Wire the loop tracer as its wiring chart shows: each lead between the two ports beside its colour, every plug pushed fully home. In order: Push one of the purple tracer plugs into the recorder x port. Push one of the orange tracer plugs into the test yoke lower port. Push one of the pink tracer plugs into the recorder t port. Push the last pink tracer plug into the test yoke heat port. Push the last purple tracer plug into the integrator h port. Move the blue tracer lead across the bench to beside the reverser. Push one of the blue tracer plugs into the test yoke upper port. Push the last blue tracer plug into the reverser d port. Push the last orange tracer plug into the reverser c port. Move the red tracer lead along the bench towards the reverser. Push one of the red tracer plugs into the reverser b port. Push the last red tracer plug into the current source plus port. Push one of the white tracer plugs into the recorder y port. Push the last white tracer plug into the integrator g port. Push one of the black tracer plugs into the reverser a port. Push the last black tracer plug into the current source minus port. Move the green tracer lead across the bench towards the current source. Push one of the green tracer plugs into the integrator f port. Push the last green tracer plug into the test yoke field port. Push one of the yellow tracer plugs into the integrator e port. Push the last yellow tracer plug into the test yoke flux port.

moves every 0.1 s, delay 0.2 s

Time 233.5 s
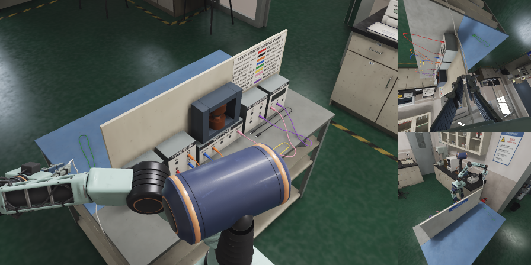C545 R398697409515557581402500518011e474653357

R498437498503485500500
R504438496503486501500
R507440493503487501500
R511446490503489500500
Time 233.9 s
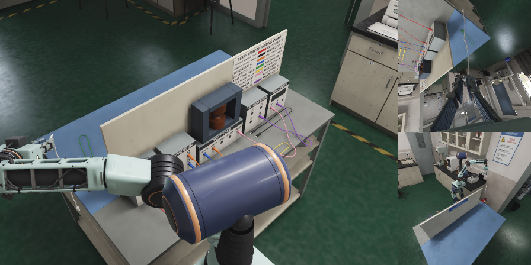C545 R395670409497554584400500496011e482648357

R513455485503491500500
R515466480502492500500
R516479476502494500500
R517490474501495501500
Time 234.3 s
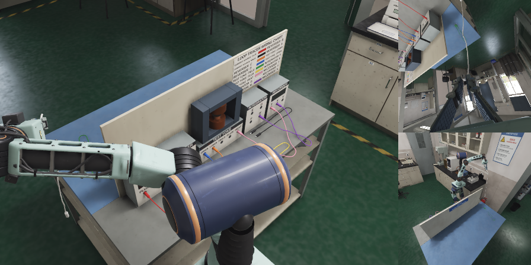C545 R400648403482551584402500479011e492643358

R516497474501497500500
R517500473500498500500
R514501475500498500500
R513500478
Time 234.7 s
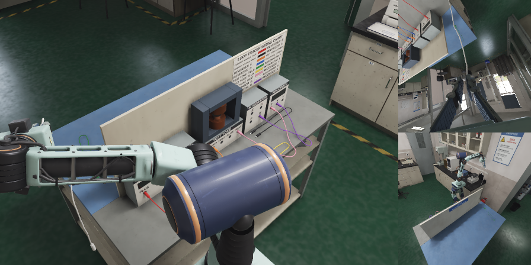C545 R408644392476550583404500472011e502640358

R510500482
R507500487
R504500492
R503500496
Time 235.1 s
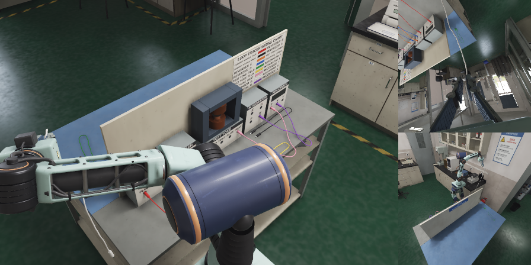C545 R412644384474550583404500471011e506640357

R501500498
hold
hold
hold
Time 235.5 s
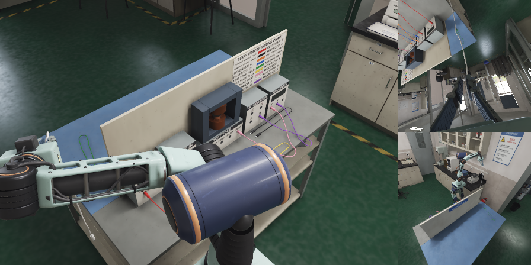C545 R414644381475550583404500471011e506640357

hold
hold
hold
Re499499504
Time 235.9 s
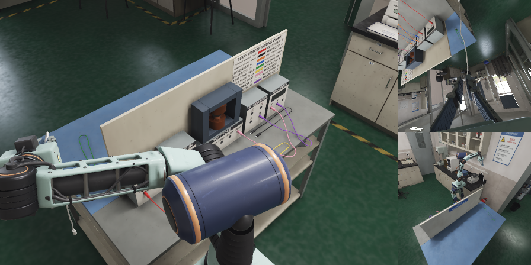C545 R414644381475550583404500471011e506640357

hold
hold
Re498501504
hold
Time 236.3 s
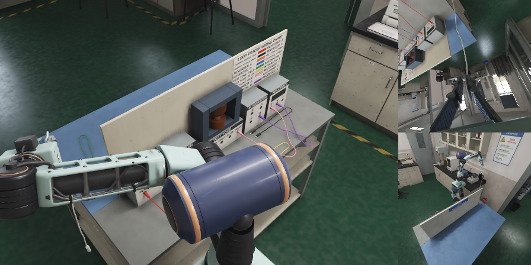C545 R414644382475550583404500471011e506639358

hold
hold
hold
hold
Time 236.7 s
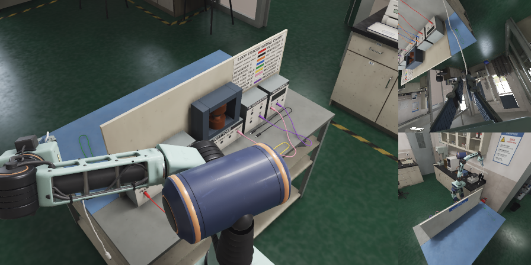C545 R414644381475550583404500471011e505640359

B500498500
B500496500
B499494500
B499492500
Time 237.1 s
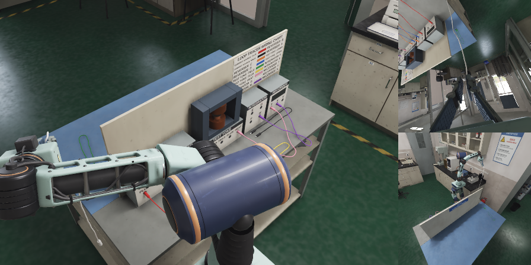C545 R414644382475550583404500471011e506640359

B499490500
B499489500
B498487500
B498485500
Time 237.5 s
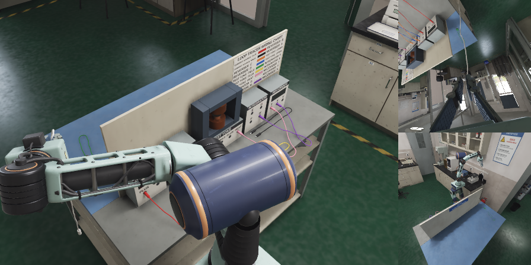C545 R417644384475550583404500471011e508640361

B498483501
B498482501
B498480500
B498479500
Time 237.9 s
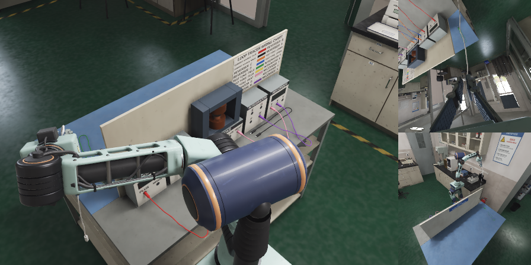C545 R422644388475550583404500471011e513640365

B498477500
B497475500
B497473500
B497472501
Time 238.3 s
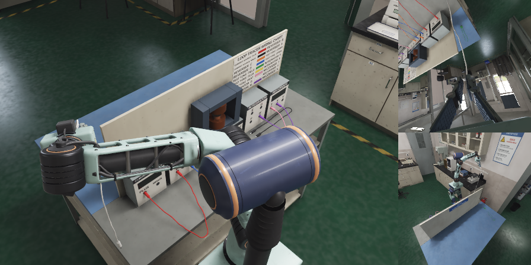C545 R430644393475550583404500471011e521640370

B497471501
B496469501
B496468500
B496467500
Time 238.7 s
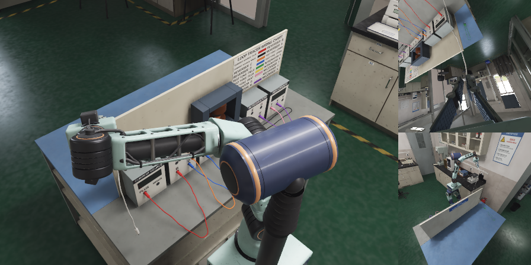C545 R440644401475550583404500471011e531640378

B497466500
B497465501
B496464501
B495464500
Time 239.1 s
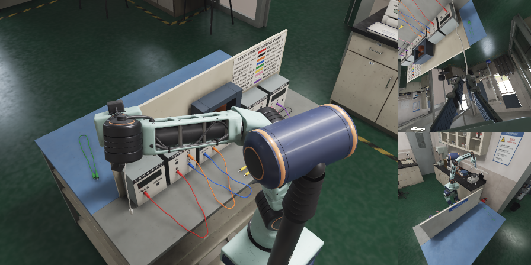C545 R452644409475550583404500471011e542640386

B496463500
B496462501
B496461501
B495460500
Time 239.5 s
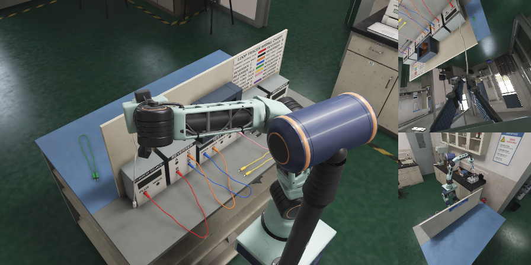C545 R465644419474550583404500471011e555640396

B496460500
B496459501
B496459501
B495460501
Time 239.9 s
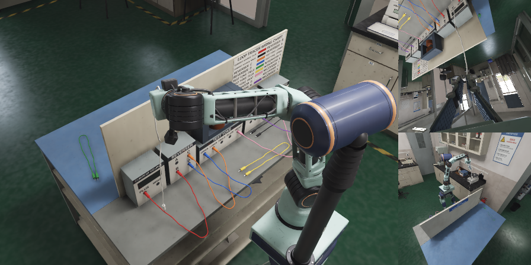C545 R479644429474550583404500470011e569639406

B495459500
B495459500
B496460501
B496460501
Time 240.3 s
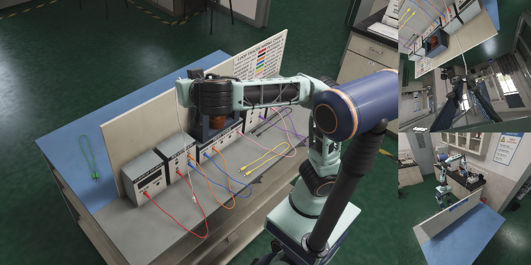C545 R493644440474550583405500470011e583640417

B496460500
B495460500
B495461501
B495460501
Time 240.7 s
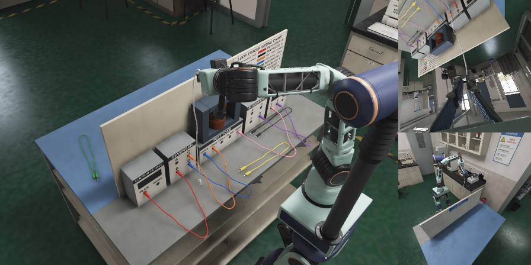C545 R507644450474550583405500470011e598640428

B496461501
B496462500
B496463500
B496464500
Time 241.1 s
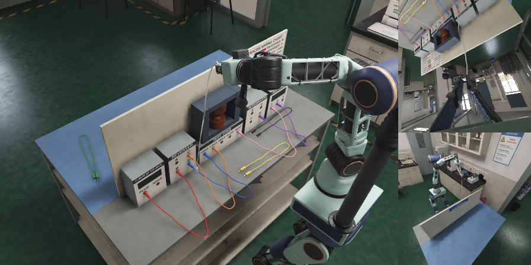C545 R521644460474550583405500470011e611640438

B496464501
B496466501
B496466501
B497468500
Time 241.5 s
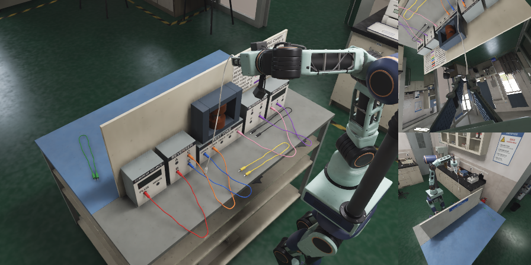C545 R534644470474550583405500470011e624640447

B497469500
B497470500
B497472501
B497473501
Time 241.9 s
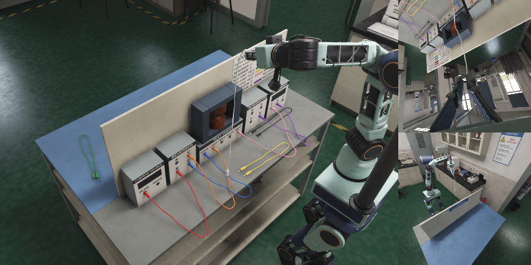C545 R545644478474550583405500470011e635639456

B497475500
B497476500
B497478500
B498479500
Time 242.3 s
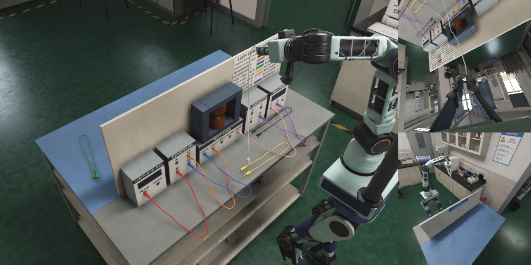C545 R554644485474550583405500469011e645640463

B498481500
B498483501
B498485501
B499486500
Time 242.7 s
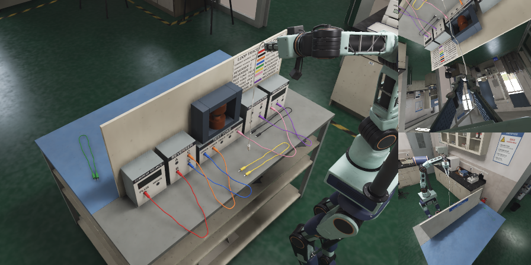C545 R561644490473550583405500469011e652639469

B499487500
B499489500
B499492500
B499494500
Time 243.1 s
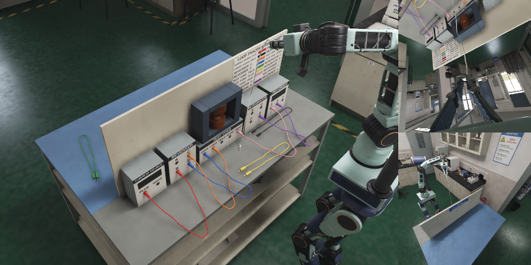C545 R566644494473550582405500469011e657640473

B499496500
B500497500
hold
hold
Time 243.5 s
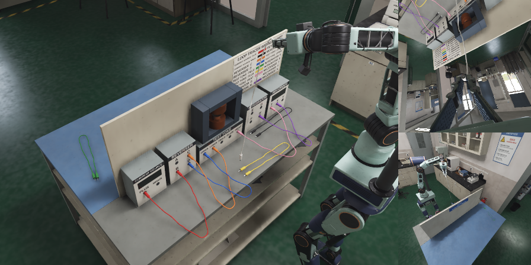C545 R568644495473550582405500469011e660640474

hold
hold
hold
hold
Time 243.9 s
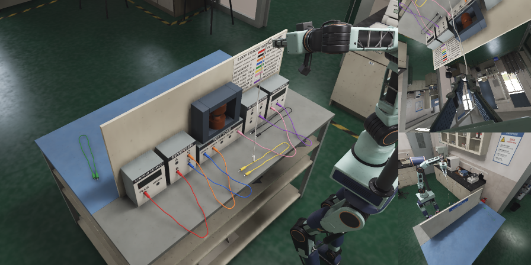C545 R568644495473550583405500469011e660640475

hold
hold
hold
hold
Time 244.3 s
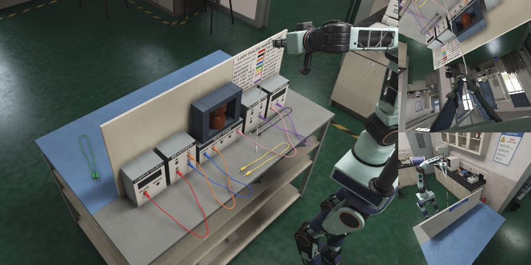C545 R568644495473550583405500469011e660640475

hold
hold
hold
hold
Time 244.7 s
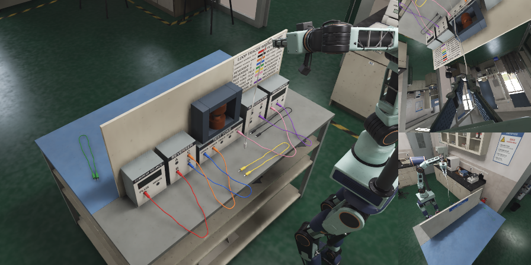C545 R568644495473550583405500469011e660640475

hold
hold
hold
hold
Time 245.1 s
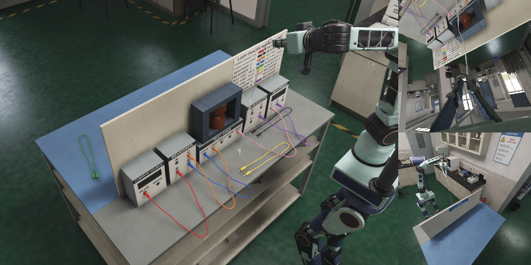C545 R568644495473550582405500469011e660640475

hold
hold
hold
hold
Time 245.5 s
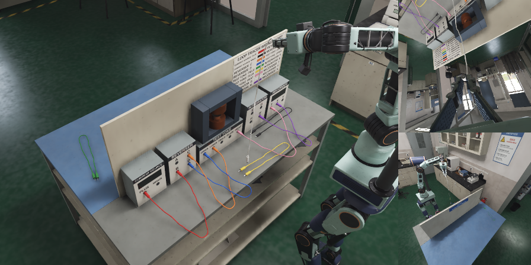C545 R568644495473550582405500469011e660640475

hold
hold
hold
hold
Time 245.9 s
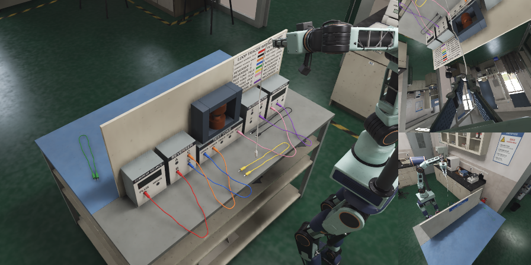C545 R568644495473550582405500469011e660640475

hold
hold
hold
hold
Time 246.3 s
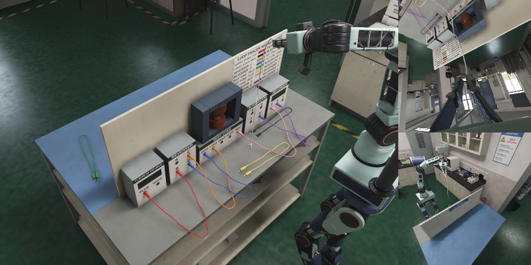C545 R568644495473550583405500469011e660640475

hold
R495501508496498499500
R490502517491497497500
R488505525486495495500
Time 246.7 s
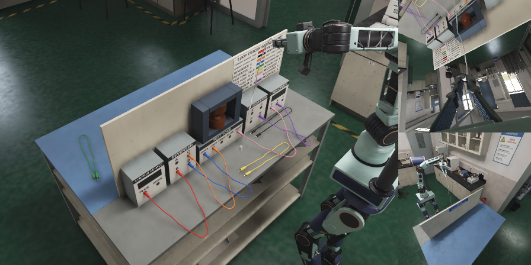C545 R567644495473550582405500469011e660640475

R487508528484492494500
R489511529483489493500
R492514529482486492500
R496517526484484491500
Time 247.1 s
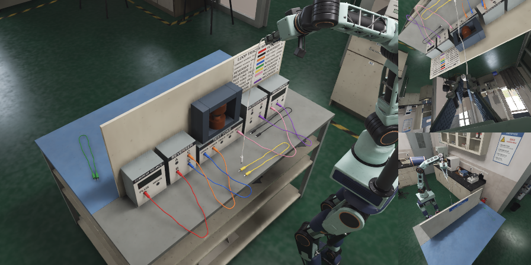C545 R562647506471569567408500460011e658640478

R500519522485483491500
R503520519487482491500
R506521518489481491500
R509523518491479491500
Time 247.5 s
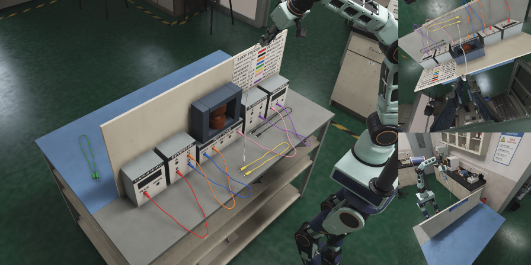C545 R561654517469586540420500439011e657640483

R510523517493479491500
R512523517494478492500
R512523517495477492500
R514522518497476493500
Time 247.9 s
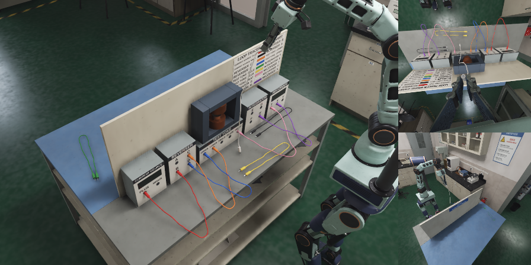C545 R565664525472594520443500418011e658640488

R515522517498476493500
R516522517499477494500
R517523518499476495500
R518522518500476496500
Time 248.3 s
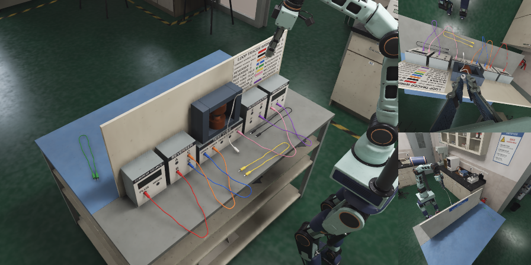C545 R571674532478597506475500403011e659640492

R519523519501476496500
R520524519501477497500
R521527520501477497500
R523528521501477498500
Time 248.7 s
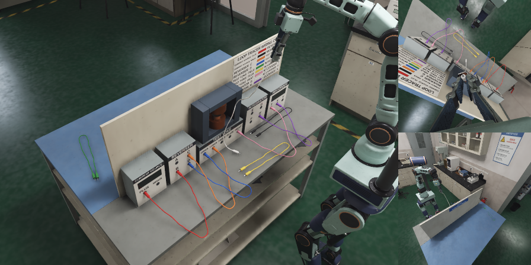C545 R579684540483598498511500401011e660640494

R525531521501477498500
R526533522501479499500
R528535523500481500500
R530537524500483500500
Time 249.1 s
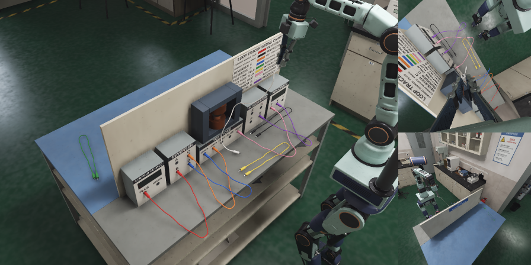C545 R588696548486599494540500409011e663640496

R532539525500485501500
R532540525499488502500
R533540525498491503500
R534541525497494504500
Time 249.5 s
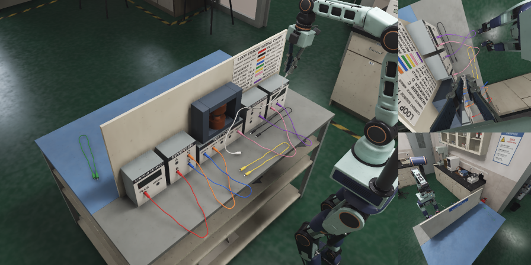C545 R602714560487599489564500423011e665640498

R534540525496497504500
R534540525495500505500
R534541526495501506500
R534541525495502506500
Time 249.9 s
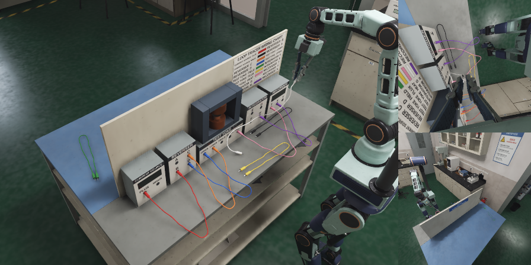C545 R617732571482597482570500429011e665641505

R532540525495504506500
R532541525495504506500
R532541526495504506500
R531541526495504507500
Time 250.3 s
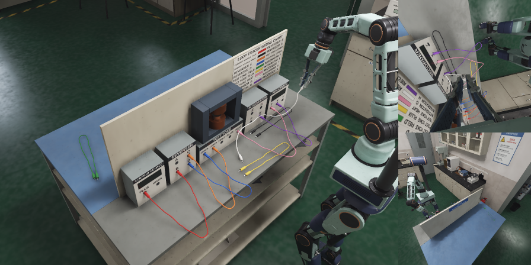C545 R631750581472593475567500426011e665647519

R529542526495504507500
R528542526495504507500
R527543526494504507500
R526544526494505508500e520547543
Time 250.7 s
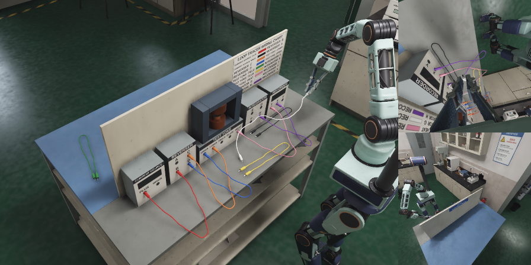C545 R644768593461587468563500423011e670658538

R523545524494505510500e523552540
R521547522493506511500
R518546521493507512500
R516546519493507512500
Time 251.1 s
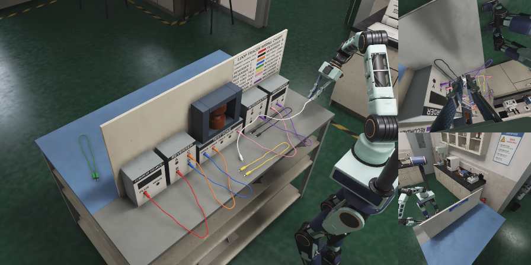C545 R655787603448577462558500419011e679679558

R513543517495506510500
R510537513497504507500
R508531509498503503500
R504522505500502501500
